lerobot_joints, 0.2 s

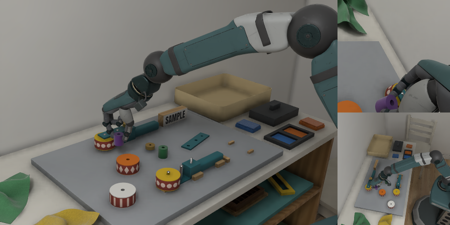R joints -31 26 92 25 -9, 595 329 911, 6 -7 -100, 79 61 0, 10, tips 15 29 124, 15 64 125, 6 43 70. Torso joints 480. Camera -310 691 1400, 80 -45 -40, -47 -88 4
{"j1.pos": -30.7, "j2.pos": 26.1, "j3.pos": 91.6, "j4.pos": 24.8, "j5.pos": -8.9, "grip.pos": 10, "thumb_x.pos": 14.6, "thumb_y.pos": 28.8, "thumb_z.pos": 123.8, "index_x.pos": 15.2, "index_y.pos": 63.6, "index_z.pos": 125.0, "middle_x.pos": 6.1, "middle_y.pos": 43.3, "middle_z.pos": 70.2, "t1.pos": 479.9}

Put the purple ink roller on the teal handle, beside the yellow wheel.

{"j1.pos": -30.5, "j2.pos": 18.3, "j3.pos": 100.8, "j4.pos": 23.6, "j5.pos": -9.0, "grip.pos": 0, "thumb_x.pos": 15.2, "thumb_y.pos": 38.8, "thumb_z.pos": 121.0, "index_x.pos": 16.4, "index_y.pos": 54.0, "index_z.pos": 122.2, "middle_x.pos": 6.1, "middle_y.pos": 43.3, "middle_z.pos": 67.2, "t1.pos": 479.8}
